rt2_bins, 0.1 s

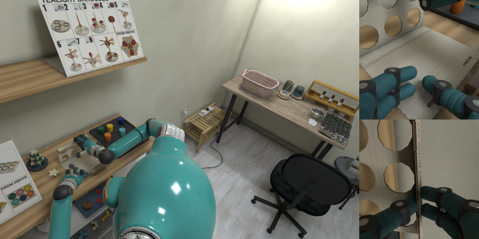R 498 -343 910, 85 -45 -25, 23 -10 97, 0, tips 0 -6 143, 12 8 145, -12 8 145. L 441 -223 824, 22 -85 -48, -97 -25 -2, 6, tips 0 12 145, 12 -11 147, -12 -12 147. Base. Camera -23 463 1807, 2 -80 -60, -97 -16 17

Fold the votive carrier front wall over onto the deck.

0 134 125 129 136 143 128 255 128 128 128 128 128 128 128 128 128 128 128 128 128 128 128 235 128 128 128 128 128 128 128 128 128 128 128 128
